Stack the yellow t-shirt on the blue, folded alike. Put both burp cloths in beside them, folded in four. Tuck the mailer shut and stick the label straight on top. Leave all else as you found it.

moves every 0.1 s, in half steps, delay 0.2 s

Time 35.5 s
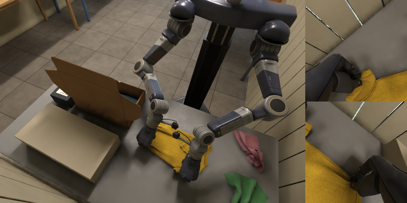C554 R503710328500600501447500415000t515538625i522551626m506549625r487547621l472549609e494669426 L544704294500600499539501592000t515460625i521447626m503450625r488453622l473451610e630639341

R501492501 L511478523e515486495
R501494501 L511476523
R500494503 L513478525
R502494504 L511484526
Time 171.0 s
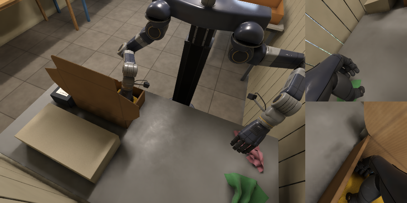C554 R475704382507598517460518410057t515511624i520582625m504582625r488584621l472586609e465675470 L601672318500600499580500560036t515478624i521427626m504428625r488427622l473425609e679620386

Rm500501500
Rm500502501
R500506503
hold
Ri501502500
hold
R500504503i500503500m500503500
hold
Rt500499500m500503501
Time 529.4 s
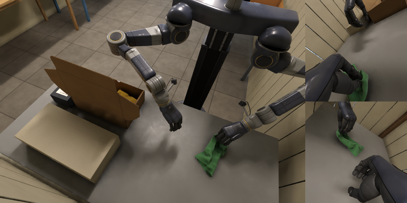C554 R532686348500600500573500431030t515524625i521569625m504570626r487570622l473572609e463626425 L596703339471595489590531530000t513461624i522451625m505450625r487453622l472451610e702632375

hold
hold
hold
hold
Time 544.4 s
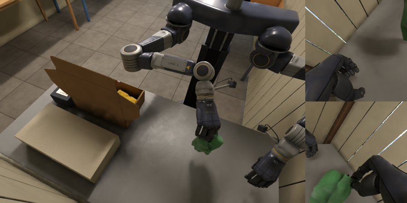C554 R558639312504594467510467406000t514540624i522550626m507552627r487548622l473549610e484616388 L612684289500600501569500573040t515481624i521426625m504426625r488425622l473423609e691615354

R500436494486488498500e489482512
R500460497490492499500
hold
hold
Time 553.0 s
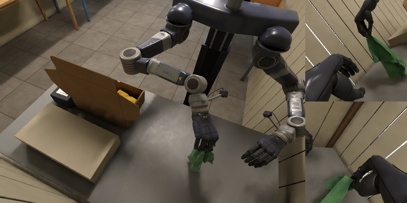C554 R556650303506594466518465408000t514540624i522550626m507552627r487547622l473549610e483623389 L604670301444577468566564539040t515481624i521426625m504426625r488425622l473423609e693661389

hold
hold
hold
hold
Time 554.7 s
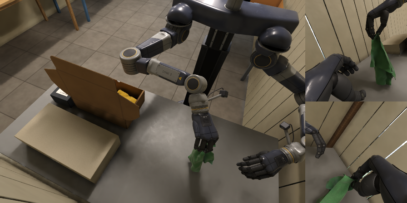C554 R556650303506594466518465408000t514540624i522550626m507552627r487547622l473549610e483623389 L598670294439578516571545553052t515487624i521420625m504420625r488419622l473417609e690650363

L482500484530510503500e467478447
L482500484530510503500
L485500484533512502500
L482500484531510504500
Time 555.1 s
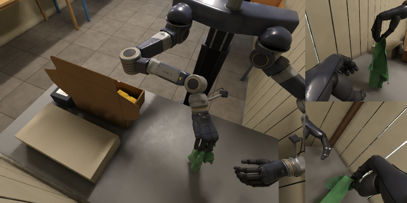C554 R556650303506594466518465408000t514540624i522550626m507552627r487547622l473549610e483623389 L595670291440570539576533556052t515487624i521420625m504420625r488419622l473417609e683645351

L478500488529506504500
L473502494529504504500e453514471
L471502496529502504500
L470504497530502505500
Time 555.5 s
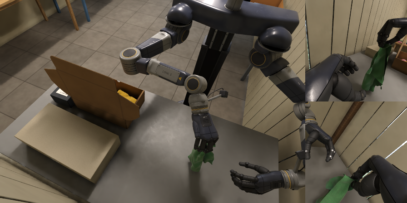C554 R556650303506594466518465408000t514540624i522550626m507552627r487547622l473549610e483623389 L589670288441554560578521559052t515487624i521420625m504420625r488419622l473417609e673645343

L469504496529502507500e448518480
L469504496527500506500e449518482
L471504496529500504500e449512482
L471504496529502504500e444512485
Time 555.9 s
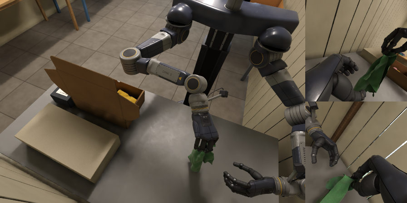C554 R556650303506594466518465408000t514540624i522550626m507552627r487547622l473549610e483623389 L583670287439539569578512561052t515487624i521420625m504420625r488419622l473417609e663649339

L470504497530502505500
L472502499527502506500
L483500501516500503500
L495498503
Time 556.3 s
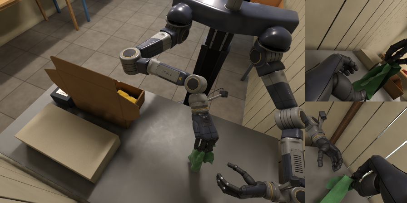C554 R556650303506594466518465408000t514540624i522550626m507552627r487547622l473549610e483623389 L577671286439519577579501562052t515487624i521420625m504420625r488419622l473417609e651651335

hold
hold
hold
hold
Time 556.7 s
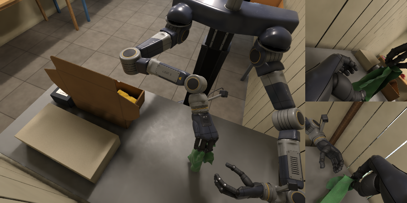C554 R556650303506594466518465408000t514540624i522550626m507552627r487547622l473549610e483623389 L577671286439517577578500562052t515487624i521420625m504420625r488419622l473417609e651651335

hold
hold
hold
hold
hold
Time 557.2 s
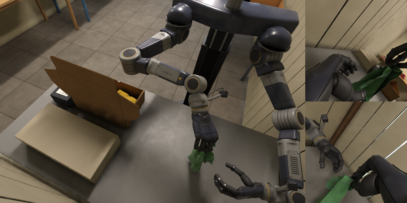C554 R556650303506594466518465408000t514540624i522550626m507552627r487547622l473549610e483623389 L577671286439518577578500562052t515487624i521420625m504420625r488419622l473417609e651651335

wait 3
L491502513500498500500t500497500i500502500m500501500r500502500l500502500
L483504522500496500500t500494500i500505500m500505500r500505500l500505500
L483504525500496500500t500494500l500505500
L483504525500494500500t500495500i500505500m500505500r500505500l500505500
L482504527500494500500t500498500i500501500m500501500r500504500
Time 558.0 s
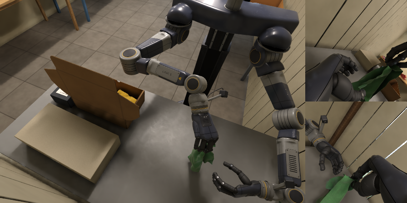C554 R556650303506594466518465408000t514540624i522550626m507552627r487547622l473549610e483623389 L574671289437517576577500563045t515483624i521423625m504423625r488423622l473421609e654654338

L483504525500494500500t501488498i500507499m500503500
L481504524499494499500t500497500i500502500m500501500
L481506524499494499500t501489498i500506499m500504499
L483504525500496500500t499505501i500498501m500501501
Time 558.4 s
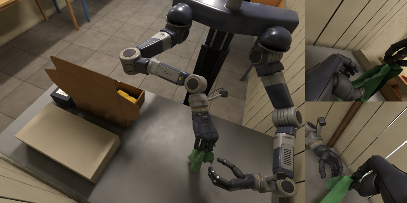C554 R556650303506594466518465408000t514540624i522550626m507552627r487547622l473549610e483623389 L570673294434518573574500567032t515474624i521429625m504427625r488427622l473425609e658659343

L483504525500496500500m500500501
L489502515
Lt500503500
hold
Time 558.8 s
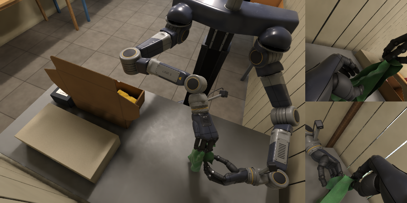C554 R556650303506594466518465408000t514540624i522550626m507552627r487547622l473549610e483623389 L566674298432518571572500569035t515478624i521428626m504428626r488427622l473425609e660663347

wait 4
Lt500495500i500507499m500506499r500505500l500505500
hold
Lt500495500i500506500m500506500r500505500l500505500
Lt500496500i500504500m500504500r500505500l500505500
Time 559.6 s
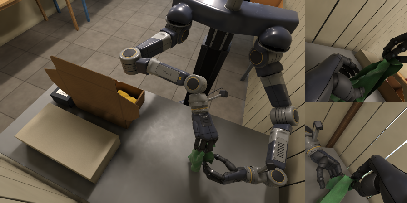C554 R556650303506594466518465408000t514540624i522550626m507552627r487547622l473549610e483623389 L566674298432518571572500569030t515476624i521431625m504431625r488430622l473428609e660663346

Lt500496500i500504500m500505500r500505500l500505500
Lt500496500i500505500m500505500r500505500l500505500
Lt500496500i500504500m500505500r500505500l500505500
Lt500496500i500505500m500505500r500505500l500505500
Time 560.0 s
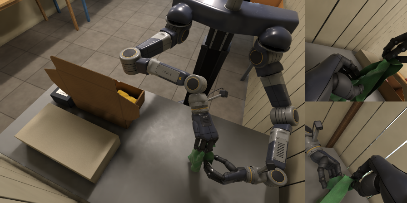C554 R556650303506594466518465408000t514540624i522550626m507552627r487547622l473549610e483623389 L566674298432518571572500569017t515471624i521438625m504438625r488437622l473435609e660663346

Lt500496500i500505500m500505500r500505500l500505500
Lt500496500i500505500m500505500r500505500l500505500
Lt500496500i500505500m500505500r500505500l500505500
Lt500495500i500505500m500505500r500505500l500505500
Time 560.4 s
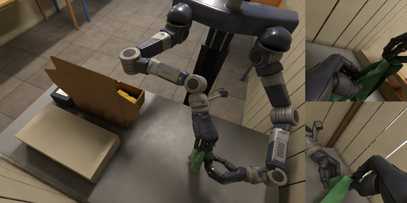C554 R556650303506594466518465408000t514540624i522550626m507552627r487547622l473549610e483623389 L566674298432518571572500569008t515466624i521443625m504444625r488443622l472440609e660663346

Lt500495500i500505500m500505500r500505500l500505500
Lt500495500i500506499m500505500r500505500l500505500
Lt500495500m500505500r500505500l500505500
Lt500493500
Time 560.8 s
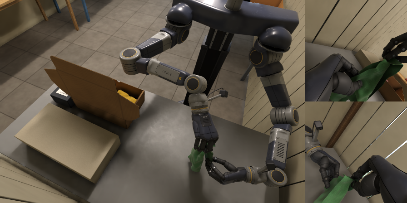C554 R556650303506594466518465408000t514540624i522550626m507552627r487547622l473549610e483623389 L566674298432518571572500569000t515462625i521448626m504450626r488449622l472447609e660663346

Lt500491497i500505498m500503498
Lt502477491i499513495m501507496
Lt504465482i497521490m501511494
Lt504461479i496523489m501511494
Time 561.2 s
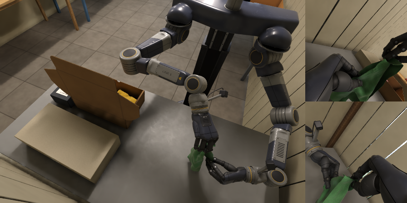C554 R556650303506594466518465408000t514540624i522550626m507552627r487547622l473549610e483623389 L566674298432518571572500569000t516460625i522449626m504452626r488453622l472451609e660663346

Lt504462479
hold
hold
hold
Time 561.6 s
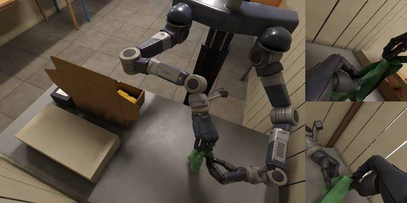C554 R556650303506594466518465408000t514540624i522550626m507552627r487547622l473549610e483623389 L566674298432518571572500569000t517459625i522450626m508452626r488453622l472451609e660663346

hold
hold
hold
hold
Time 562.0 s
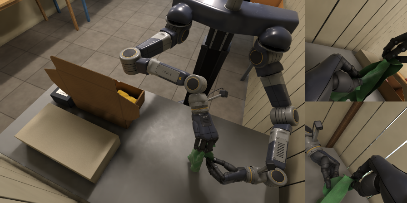C554 R556650303506594466518465408000t514540624i522550626m507552627r487547622l473549610e483623389 L566674298432518571572500569000t517459625i522450626m508452626r488453622l472451609e660663346

hold
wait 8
Le488514505
Le478524510
Le475524510
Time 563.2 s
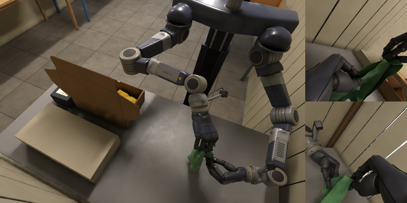C554 R556650303506594466518465408000t514540624i522550626m507552627r487547622l473549610e483623389 L566674298432518571572500569000t517459625i522450626m508452626r488453622l472451609e659664347

Rt506534482 Le476520508
Rt505527487i498485493m497491494r500504501l498504501 Le481516507
Rt502504497i499504499m497506498r499513501l497512501
R499498501501498499500t502480501i501520500m498522500r498529502l499525501
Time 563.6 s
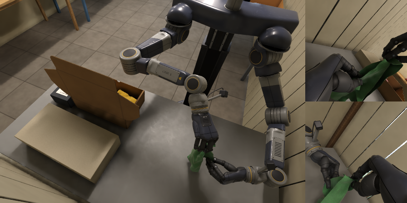C554 R556650303506594466518465408000t514540624i521550626m507552627r487548622l473549610e483623389 L566674298432518571572500570000t517459625i522449626m508452626r488453622l472451609e655669349

Rt504474502i502523500m500519500r500521500l501525499
Rt502476501i501519499m500514499r502511498
R499498504t500490500i500510499m500508499r502506498l502507498
Ri500504500m500505500
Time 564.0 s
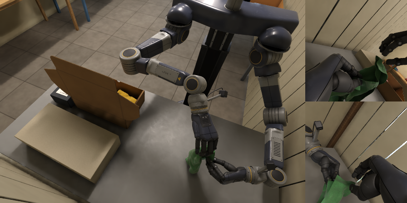C554 R556650303507594467519466408035t515521625i521571626m504572626r486573623l471575610e483623389 L566674298432518571572500569000t517459625i522449626m508452626r488453622l472451609e654669350

L501498501
R500498503t500501500l500501500
hold
R492494512503502494500 L504496504497498497500
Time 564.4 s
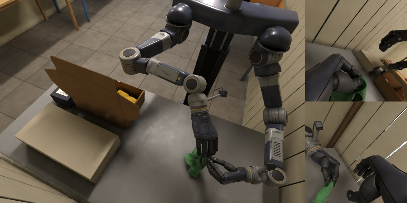C554 R556650303507594467519466408047t515516624i521578625m504577625r488578622l473579609e483623390 L566674298432518571572500569000t517459625i522449626m508452626r488453622l472451609e654669349

R481488524508504488500 L510492504494498495500
R475484531511504485500 L512488505493498493500
R473484533509504484500 L512488505491496492500
R473484533509506484500 L513490504490496491500
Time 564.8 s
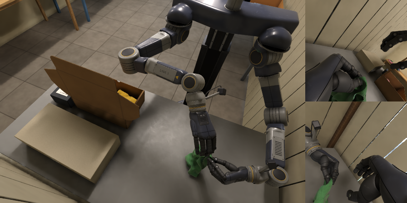C554 R553648307513595471514469406046t515516624i521577625m504578625r488578622l473580609e480624393 L568673298431523569571500570000t517459625i522449626m508452626r488453622l472451609e657669350

R475484531509506484500e480500528 L513490504492498491500
R480496528509506481500e479510529 L517482505488496489500e516494503
R490510526506506476500 L522472509481494485500
R493516526504508474500 L522466512479494481500
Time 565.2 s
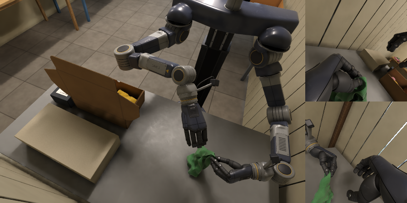C554 R548645313525594477506474404046t515516624i521577625m504578625r488578622l473580609e474625400 L572671298432534565569501573000t517459625i522449626m508452626r488453622l472451609e661667352

R494516524504508474500 L523464513478494480500
R494518524506508473500 L525466511476494481500
R494520524506510473500 L525466511476494481500
R496520526504510474500 L523466513478494480500
